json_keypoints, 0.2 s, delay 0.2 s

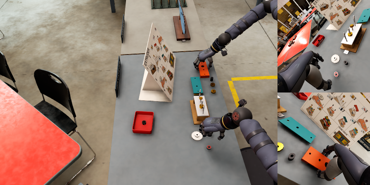R 491 -348 863, 0 0 -100, 97 25 0, 52, tips 15 13 124, 24 80 125, 6 80 125, -10 40 66, -21 39 60. L 420 228 950, 0 0 -100, -96 27 0, 46, tips 15 -5 122, 15 -90 125, 6 -44 75, -10 -40 66, -21 -39 60. Base. Camera 488 973 1923, 23 -68 -70, -96 -25 -7
{"right": {"points": [490.9, -347.6, 982.7, 455.9, -356.5, 862.7, 525.7, -338.7, 862.7], "thumb": [14.8, 13.3, 123.9], "index": [23.7, 80.3, 125.4], "middle": [6.4, 80.3, 125.0], "ring": [-9.6, 40.0, 65.8], "little": [-21.0, 39.4, 59.6]}, "left": {"points": [420.5, 228.0, 1069.8, 388.4, 236.8, 949.8, 452.3, 219.2, 949.7], "thumb": [15.1, -5.5, 122.3], "index": [15.2, -89.8, 125.3], "middle": [6.1, -43.6, 74.6], "ring": [-9.7, -40.0, 65.9], "little": [-21.1, -39.4, 59.5]}, "base": [0.0, 0.0, 0.000]}

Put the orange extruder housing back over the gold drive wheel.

{"right": {"points": [490.7, -347.5, 982.7, 464.6, -354.1, 862.8, 516.4, -340.9, 862.7], "thumb": [17.7, 49.2, 115.0], "index": [22.8, 63.6, 122.5], "middle": [5.4, 64.9, 121.1], "ring": [-9.6, 40.0, 62.8], "little": [-21.0, 39.4, 57.5]}, "left": {"points": [420.4, 228.3, 1069.7, 401.0, 233.6, 949.8, 439.8, 222.8, 949.7], "thumb": [17.2, -25.6, 105.9], "index": [16.5, -71.5, 107.2], "middle": [6.3, -43.2, 75.1], "ring": [-9.8, -40.1, 65.3], "little": [-20.8, -39.4, 59.6]}, "base": [-0.1, 0.0, 0.000]}
